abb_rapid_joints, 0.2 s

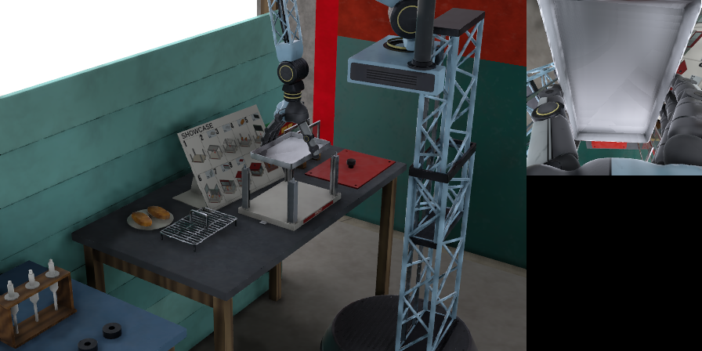R joints -25 51 9 138 37 -12 0, 380 214 227, 0 0 -100, 99 -11 0, 152, tips 0 -98 173, 30 97 174, 0 98 174, -30 97 174. Torso joints 885. Base. Camera -816 2552 1275, 45 -80 -40, -87 -49 0
MoveAbsJ [-24.6,51.5,9.2,138.3,37.1,-12.0,0.1], vmax, fine, tool0;
g_MoveTo 152.3;
Set_thumb [0.0,-98.0,172.8];
Set_index [30.3,97.2,174.0];
Set_middle [0.0,97.5,174.0];
Set_ring [-30.3,97.2,173.7];
Set_torso [884.9];
Set_base [0.0,0.0,0.0];

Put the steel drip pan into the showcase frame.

MoveAbsJ [-24.6,51.4,9.0,138.3,36.9,-11.8,-0.2], vmax, fine, tool0;
Set_thumb [0.0,-70.7,182.8];
Set_index [30.3,81.6,179.9];
Set_middle [0.0,83.3,179.9];
Set_ring [-30.3,85.0,178.6];
